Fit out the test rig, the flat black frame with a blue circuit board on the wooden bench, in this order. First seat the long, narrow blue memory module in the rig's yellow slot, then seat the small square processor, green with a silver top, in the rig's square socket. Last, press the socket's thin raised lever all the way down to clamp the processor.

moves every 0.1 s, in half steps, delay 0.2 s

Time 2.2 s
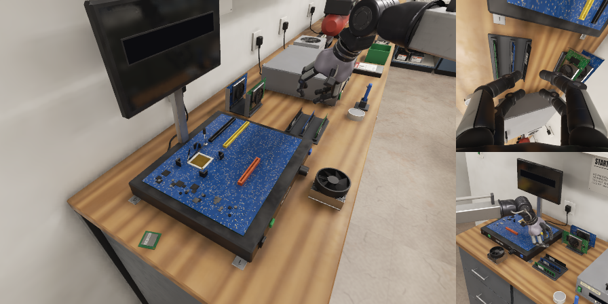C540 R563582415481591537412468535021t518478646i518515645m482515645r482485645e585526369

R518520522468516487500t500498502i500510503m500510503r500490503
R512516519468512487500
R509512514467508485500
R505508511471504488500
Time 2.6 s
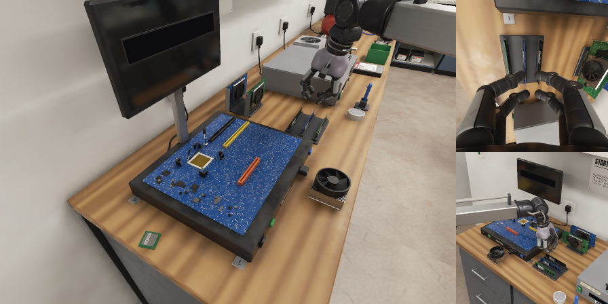C540 R567587419493598516415485551019t518481646i518516645m482516645r482484645e582526386

R502502506480502491500
R501500502490500495500
hold
hold
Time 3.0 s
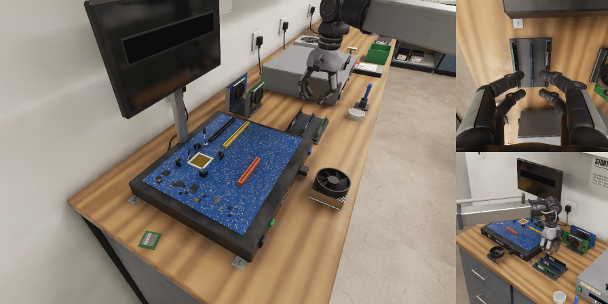C540 R568588420500600501416499554023t518480647i518520646m482520646r482480646e579526397

hold
hold
R499500503
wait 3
R500504500
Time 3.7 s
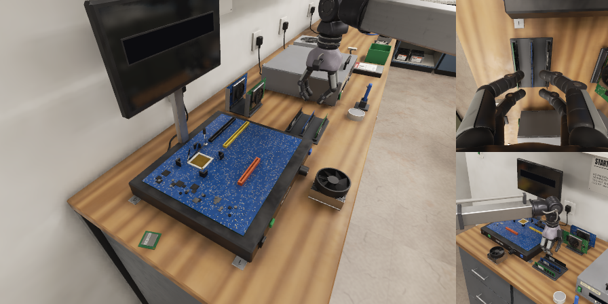C540 R568588420500600500416500554023t518480647i518520646m482520646r482480646e578526397

R500516500e499516503
R500532500e499532503
R500546500e499540503
R500558500e499546503
R500558500e499544503
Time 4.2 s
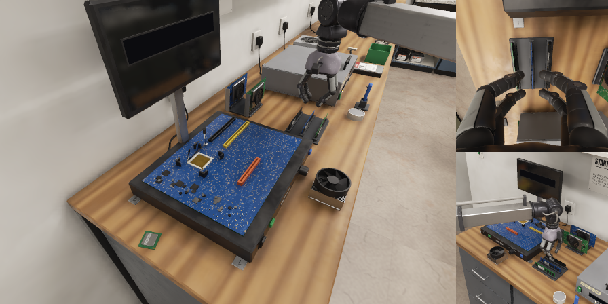C540 R568592420500600500416500554023t518480647i518520646m482520646r482480646e579532397

R500556500e499544503
R500556500e499544503
R500554500e499544503
R500544500e499544503
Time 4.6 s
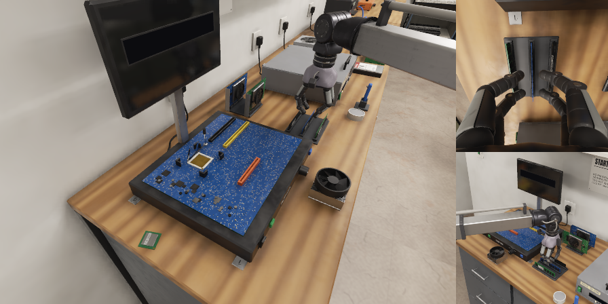C540 R568603420500600500416500554023t518480647i518520646m482520646r482480646e579542397

R500526500e499526503
hold
hold
hold
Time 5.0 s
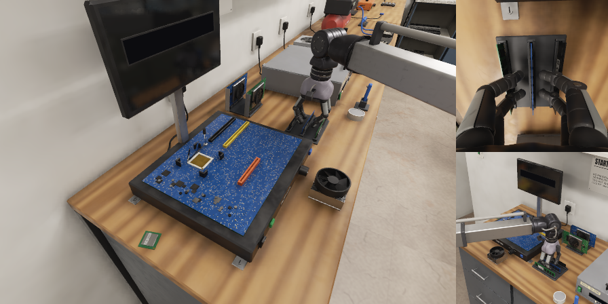C540 R568610420500600500416500554023t518480647i518520646m482520646r482480646e579548397

hold
Rt500504500i500496500m500496500r500504500
Rt500505500
Rt500505500i500496500m500496500r500504500
Rt500505500i500496500m500496500r500504500
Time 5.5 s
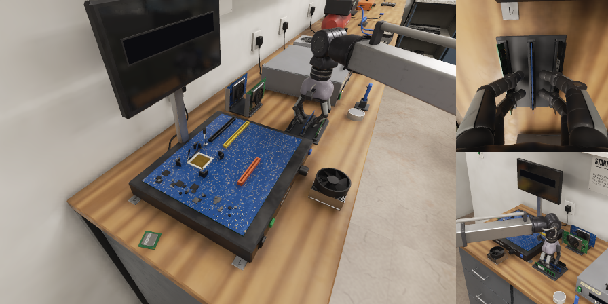C540 R568610420500600500416500554020t518482647i518518646m482518646r482482646e579548397

Rt500505500i500496500m500496500r500504500
Rt500505500i500496500m500496500r500504500
Rt500505500i500496500m500496500r500504500
Rt500505500i500496500m500496500r500504500
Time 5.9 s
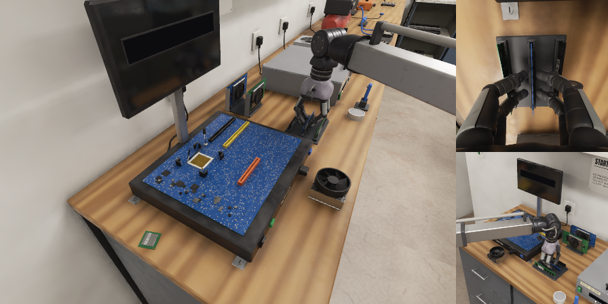C540 R568610420500600500416500554009t518489647i518513646m482513646r482487646e579548397

Rt500505500i500496500m500496500r500504500
Rt500501500i500496500m500496500r500504500
Rt500500499i500501500m500501500r500504500
Ri500501500m500501500r500505500
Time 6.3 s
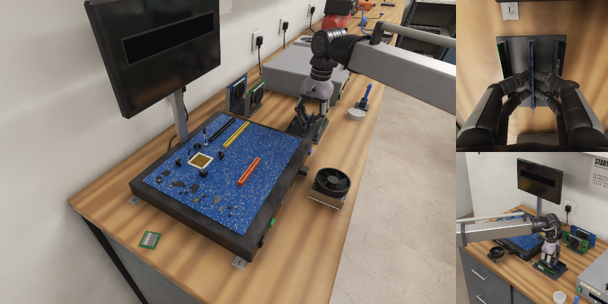C540 R568610420500600500416500554001t518493647i518510647m482510647r482491646e579548397

Rt500511495i500487494m500487494r500511494
Rt500521490i500472485m500472485r500525485
Rt500528483i500461474m500461474r500535474
hold
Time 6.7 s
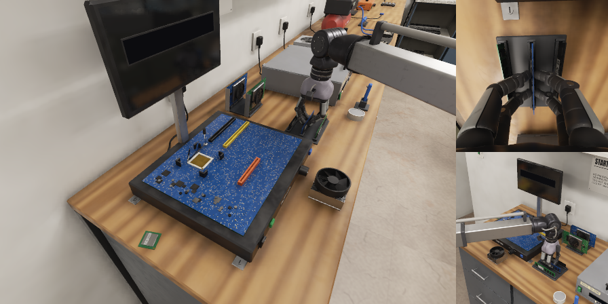C540 R568610420500600500416500554000t518494646i518509646m482509646r482494646e579548397

Ri500463475m500463475r500534476
hold
hold
R500496500
R500484500e499484503
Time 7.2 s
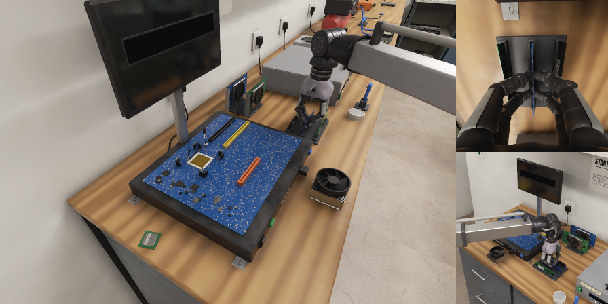C540 R568610420500600500415500553000t518495646i518508646m482508646r482495645e579548397

R500468500e499468503
R500454500e499458503
R500448500e499456503
R500450500e499456503
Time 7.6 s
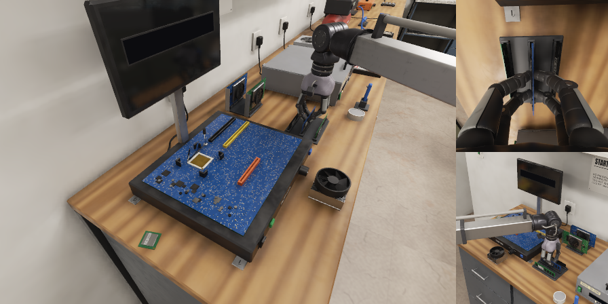C540 R568602420500600500416500554000t518495646i518508646m482508646r482495645e579542397

R500456500e499456503
R500470500e499472503
hold
hold
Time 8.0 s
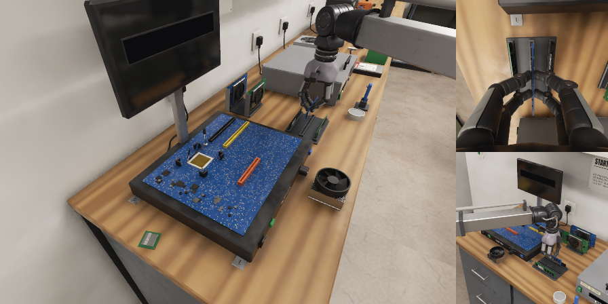C540 R568595420500600500416500554000t518495646i518508646m482508646r482495645e579533397

hold
hold
R500500500504500507500r500533477
R499500498510500515500
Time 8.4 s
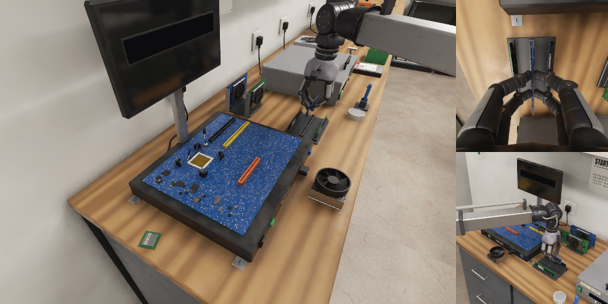C540 R568595420500600500416500554000t518495646i518508646m482508646r482495645e579533397

R494494494517500527500
R485484488525500539500
R466470479530500547500
R446454470533500552500
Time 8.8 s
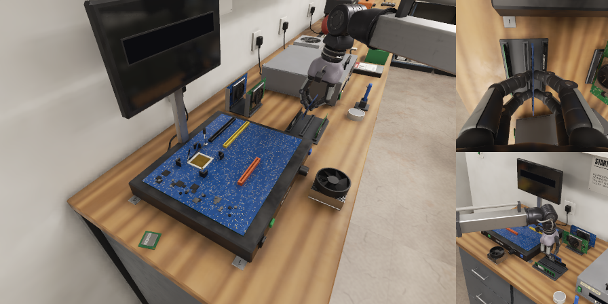C540 R566594420481597512418478552000t518495646i518508646m482508646r482495645e587534389

R424446463531498549500
R406446456527498542500
R393460452518500529500
R389476452510500515500
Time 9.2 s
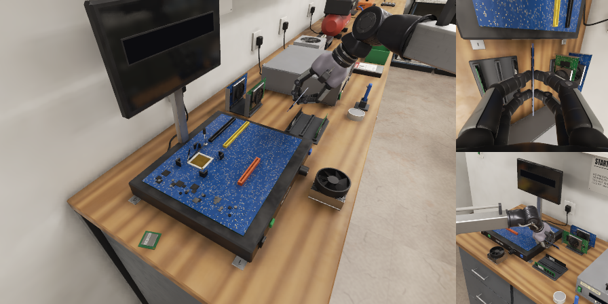C540 R550583413450580532432440542000t518495646i518508646m482508646r482495645e591534370

R385498452500500500500
R388518455491500486500
R396536459484498475500
R408546464479498466500
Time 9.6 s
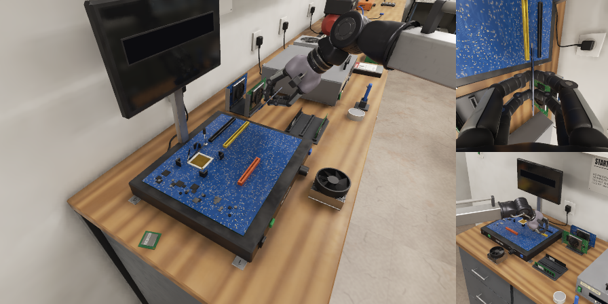C540 R525582403449579533433439542000t518495646i518508646m482508646r482495645e570533361

R428544472478500465500
R450536482479500466500
R466526488480500468500
R474520493480500468500
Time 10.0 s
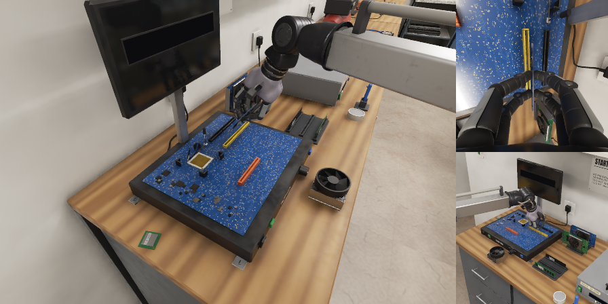C540 R510591396470594519420465549000t518495646i518508646m482508646r482495645e543534364

R478516495480500468500t500527482r500532478
R485510498481500470500
R492504498485500476500
R494502499489500486500
